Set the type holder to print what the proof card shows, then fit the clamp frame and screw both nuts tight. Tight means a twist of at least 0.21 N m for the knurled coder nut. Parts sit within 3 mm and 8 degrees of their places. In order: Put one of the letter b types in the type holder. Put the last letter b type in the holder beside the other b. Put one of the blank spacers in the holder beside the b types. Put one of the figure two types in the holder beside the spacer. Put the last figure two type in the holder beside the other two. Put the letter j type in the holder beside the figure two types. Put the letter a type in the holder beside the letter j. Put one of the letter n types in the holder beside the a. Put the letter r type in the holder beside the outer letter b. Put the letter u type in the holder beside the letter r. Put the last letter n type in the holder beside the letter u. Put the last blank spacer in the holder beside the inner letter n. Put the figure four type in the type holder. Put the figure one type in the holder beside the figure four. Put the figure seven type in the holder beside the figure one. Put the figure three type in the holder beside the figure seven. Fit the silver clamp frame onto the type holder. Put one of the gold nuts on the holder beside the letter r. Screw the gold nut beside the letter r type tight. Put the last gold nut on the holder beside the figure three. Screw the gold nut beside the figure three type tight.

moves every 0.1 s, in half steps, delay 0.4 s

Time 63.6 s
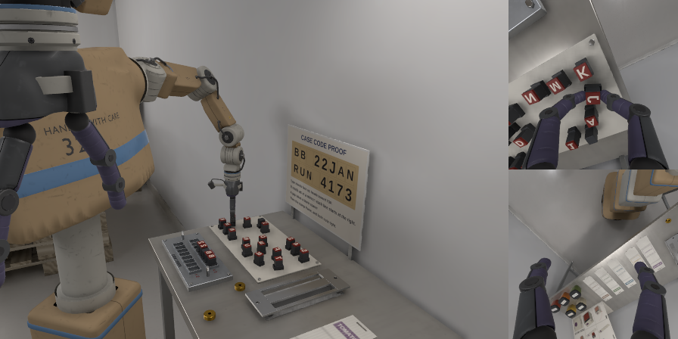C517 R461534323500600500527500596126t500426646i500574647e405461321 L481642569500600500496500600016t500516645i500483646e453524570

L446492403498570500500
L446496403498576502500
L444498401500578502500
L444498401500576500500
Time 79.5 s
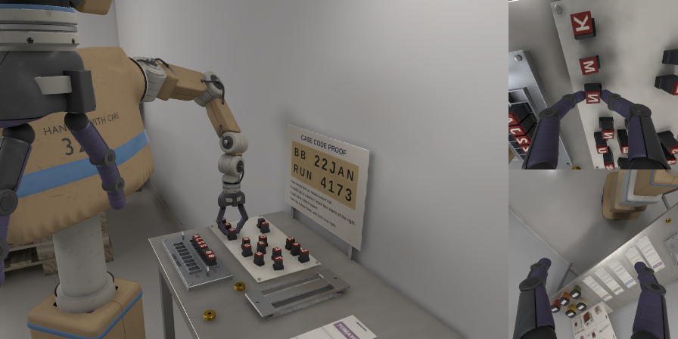C517 R461534323500600500527500596126t500426646i500574647e405461321 L482646545500600500594500535019t500518646i500482647e461529566

L498474498t500487495i500519492
L493454497500498498500
L487436496
L465440488500496500500
L434464474500494502500
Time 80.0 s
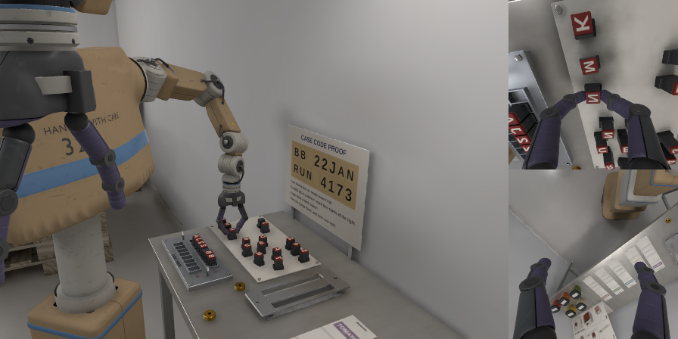C517 R461534323500600500527500596126t500426646i500574647e405461321 L482645544500600500594500535016t500517646i500484646e460528566

L411482464500492502500
L407494463500490500500
L412500466498490500500
L419504469498492500500
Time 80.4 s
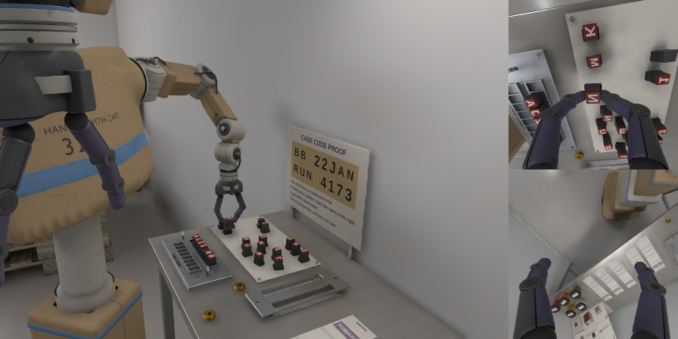C517 R461534323500600500527500596126t500426646i500574647e405461321 L477634543501600500593499537016t500517646i500484646e452522570

L440514477
L465528487500498500500
L485530495
L493524497
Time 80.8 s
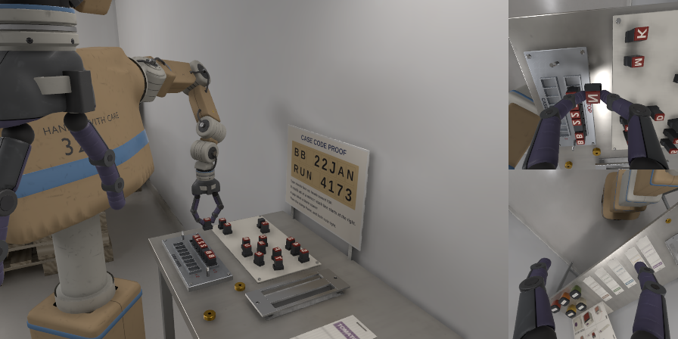C517 R461534323500600500527500596126t500426646i500574647e405461321 L458633535500600500590500544016t500517646i500484646e449521571

L498514498
hold
hold
hold
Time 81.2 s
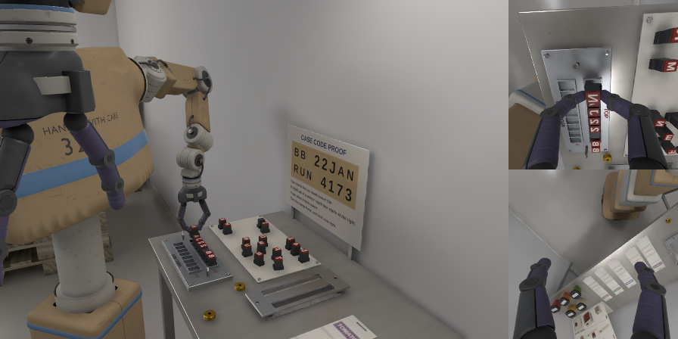C517 R461535323500600500527500596126t500426646i500574647e405461321 L452639532500600501589500545016t500517646i500484646e452525570

hold
hold
L498500498500498500500
L498504498
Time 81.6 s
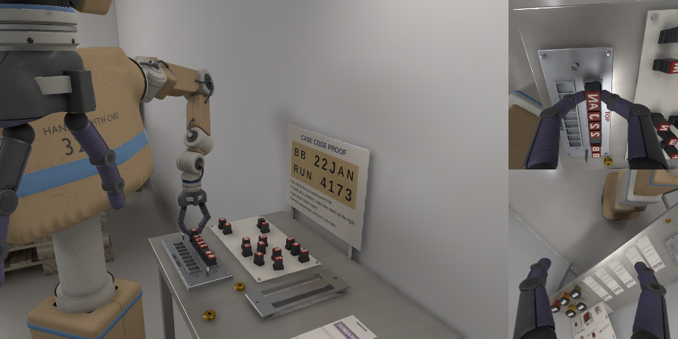C517 R461534323500600500527500596126t500426646i500574647e405461321 L451641532500600500589500545016t500517646i500484646e453526570

L498506500
L498504500
L498506500
L498506498
L498506498
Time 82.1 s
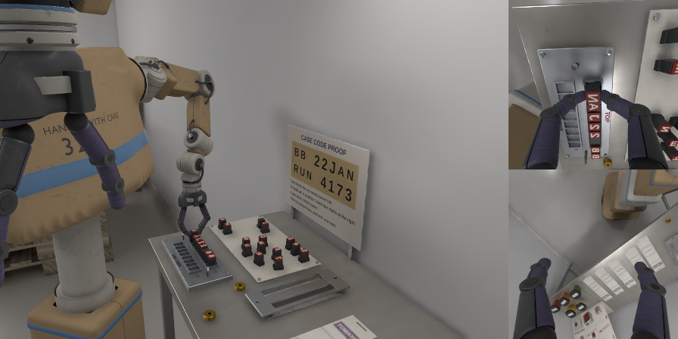C517 R461534323500600500527500596126t500426646i500574647e405461321 L452642532500600500589500546016t500517646i500484646e453527569

L498504500
hold
hold
hold
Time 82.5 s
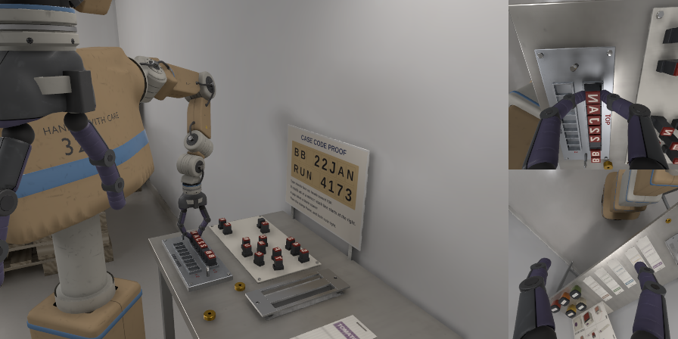C517 R461534323500600500527500596126t500426646i500574647e405461321 L452644532500600500589500546016t500517646i500484646e454529569

Lt500494498i500510497
L498498498t500499500i500501500
Lt500502500i500498500
Lt500504500i500496500
Lt500504500i500496500
Lt500503500
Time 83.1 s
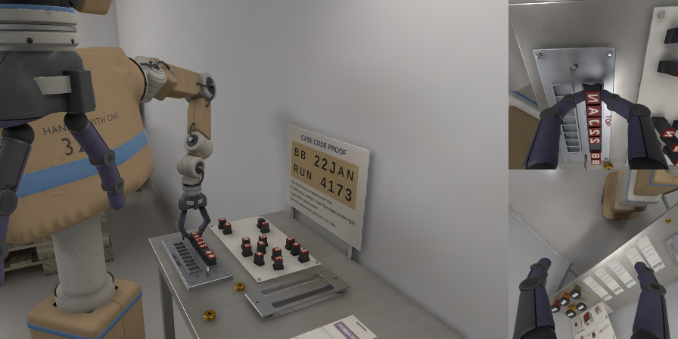C517 R461534323500600500527500596126t500426646i500574647e405461321 L452644532500600500589500546018t500517646i500483647e454529569

Lt500502500i500498500
Li500498500
Lt500501500
hold
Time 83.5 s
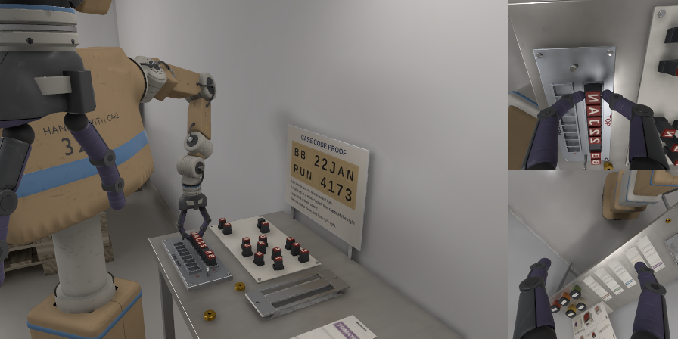C517 R461534323500600500527500596126t500426646i500574647e405461321 L452644532500600500589500546027t500522646i500478647e455529569

L498482500
L498458500
L516452489500512502500
L553466467500530502500
L581482454500548500500
L592494451502562500500
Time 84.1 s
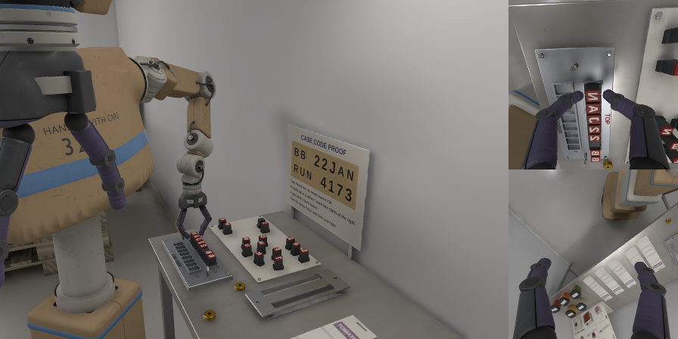C517 R461534323500600500527500596126t500426646i500574647e405461321 L452640532500600500589500546029t500523646i500477647e452526570

L594498449502572500500e578526452
L592496449500576500500e575516449
L590496450500578500500e571510445
L588496450500576500500
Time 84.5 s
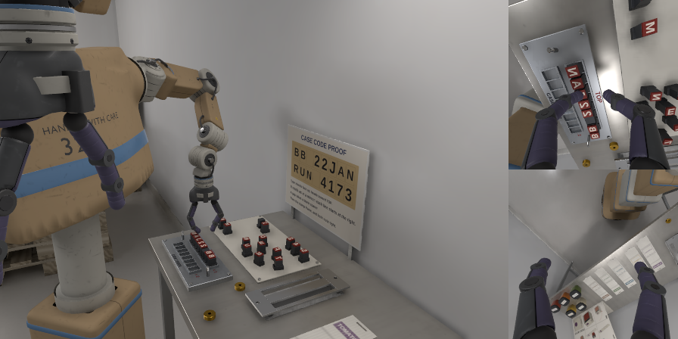C517 R461535323500600500527500596126t500426646i500574647e405461321 L467636524500600500599500514030t500523646i500477647e461529566

L588498450500570498500
L577500454500558498500
L564504463500546498500
L551510472500532498500
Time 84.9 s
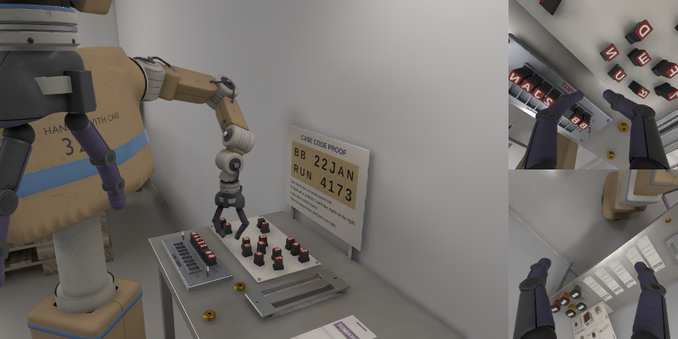C517 R461534323500600500527500596126t500426646i500574647e405461321 L485636515500600500593500464030t500523646i500477647e472531558

L533516481500518498500
L513516491502508498500
L500512500
L496504501500502500500
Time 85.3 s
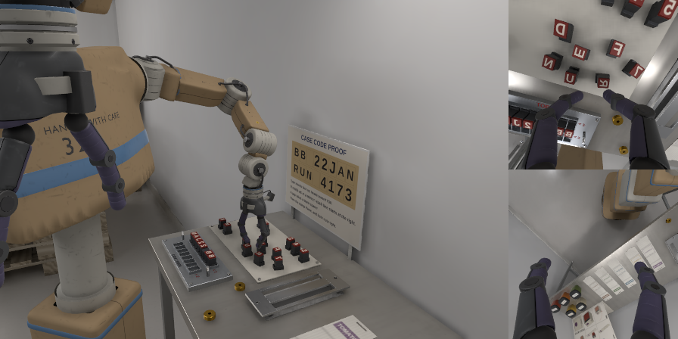C517 R461535323500600500527500596126t500426646i500574647e405461321 L503637505500600500570500428030t500523646i500477647e485533544

hold
L498498500
hold
L498502500
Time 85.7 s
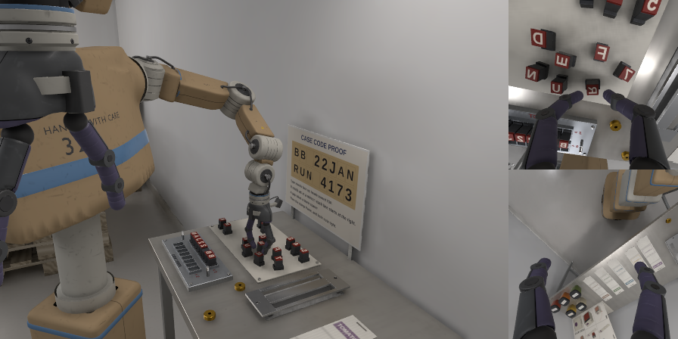C517 R461534323500600500527500596126t500426646i500574647e405461321 L505640504500600500567500425030t500523646i500477647e486535542

L498512500500502500500
L498518500500504500500
L496520501
L496518501
L498512500500500498500
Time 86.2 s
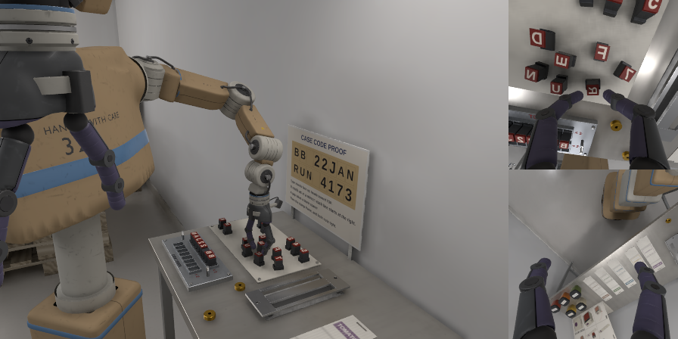C517 R461534323500600500527500596126t500426646i500574647e405461321 L505641504500600500566500425030t500523646i500477647e486536541

L498506500
hold
hold
L498498500
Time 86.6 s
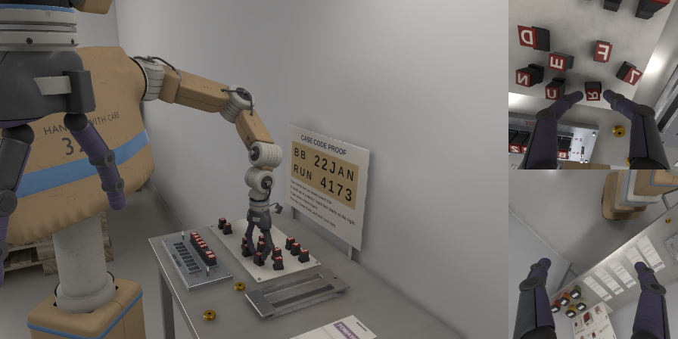C517 R461535323500600500527500596126t500426646i500574647e405461321 L505646504500600500565500424030t500523646i500477647e486538540

hold
Lt500495500i500506500
hold
Lt500495500i500506500
Lt500495500i500506500
Lt500499500i500503499
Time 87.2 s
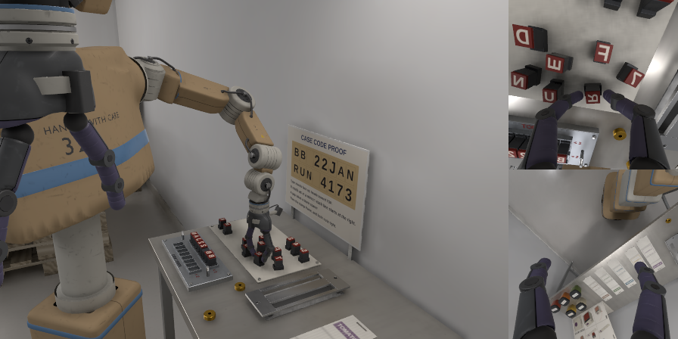C517 R461535323500600500527500596126t500426646i500574647e405461321 L505647505500600500565500424029t500523646i500477647e486539540

Lt500495498i500509496
Lt500490496i500516493
Lt500486494i500519492
L498486500
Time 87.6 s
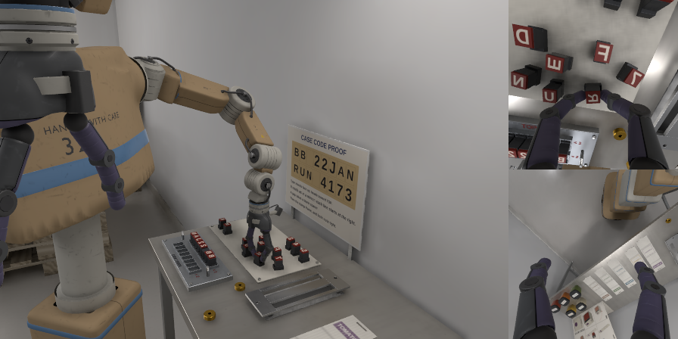C517 R461535323500600500527500596126t500426646i500574647e405461321 L505647504500600500565500424019t500518647i500482648e486539540

L498468500i500519492
L489450498500494500500
L474434493500482500500
L448442486500462500500e497474517
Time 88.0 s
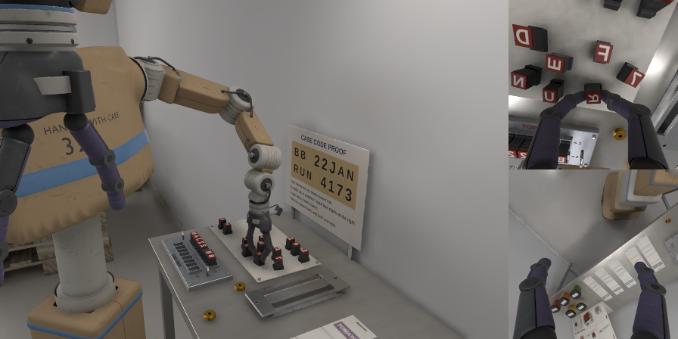C517 R461535323500600500527500596126t500426646i500574647e405461321 L505646505500600500565500424016t500517646i500484646e486538540

L418468477500440502500
L403488472500424502500
L405496472500418502500
L407498473500416500500
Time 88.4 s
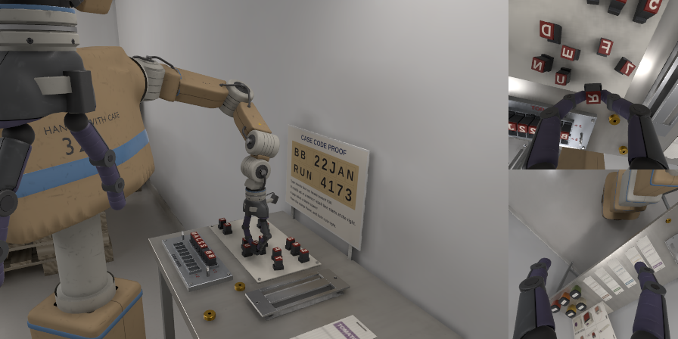C517 R461535323500600500527500596126t500426646i500574647e405461321 L499634503501600500576499435016t500517646i500484646e485533545

L408498475500416500500
L407500473498418502500
L409502473498428502500
L422512479500444500500
